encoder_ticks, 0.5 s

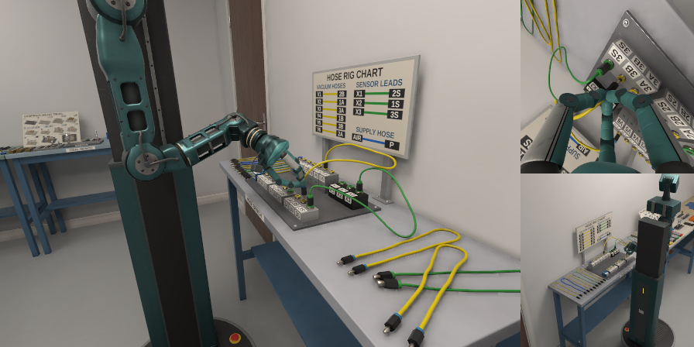R joints -103 -7 116 -64 -82 -79, 152 385 982, 27 59 -76, -93 -3 -36, 2, tips 0 -10 152, 5 3 150, -10 6 152. Torso joints 790. Base. Camera 778 65 1230, -91 30 -30, 33 94 -6
877,1970,3366,1315,1120,1153,2,0,-10,152,5,3,150,-10,6,152,790,0,0,2048

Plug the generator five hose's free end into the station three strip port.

875,1966,3343,1310,1130,1179,0,0,-7,150,4,2,149,-4,2,149,790,0,0,2048
